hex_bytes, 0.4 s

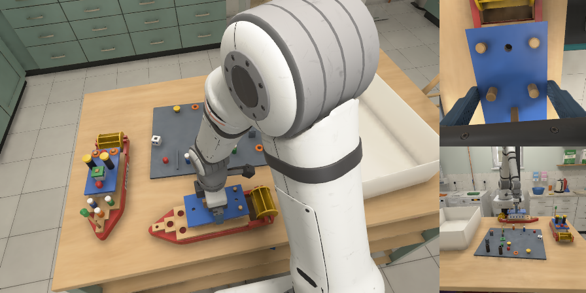R -42 689 334, 0 100 0, 21 0 -98, 91. Base. Camera 796, -4 79 61, 100 5 0

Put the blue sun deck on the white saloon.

7FE7FE82D80A7F780F4B9800800800
